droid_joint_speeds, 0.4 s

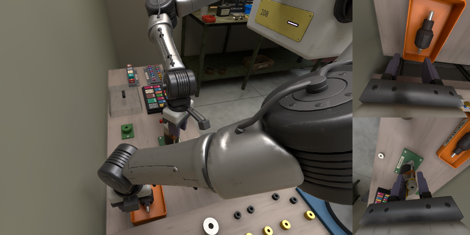R joints 74 2 -106 89 73 -73 -37, 421 94 167, 0 0 -100, 78 63 0, 28. L joints 78 31 -120 68 -86 53 -54, 589 264 101, 0 0 -100, -100 4 0, 50. Torso joints 526. Base. Camera 542 468 591, -21 -69 -69, -96 27 3

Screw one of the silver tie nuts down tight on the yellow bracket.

[0.04, 0.00, -0.06, 0.04, 0.03, 0.05, -0.59, 1.00, 0.00, 0.00, 0.00, 0.00, 0.00, 0.00, 0.00, 0.46, -0.001, 0.000, 0.000, 0.000]
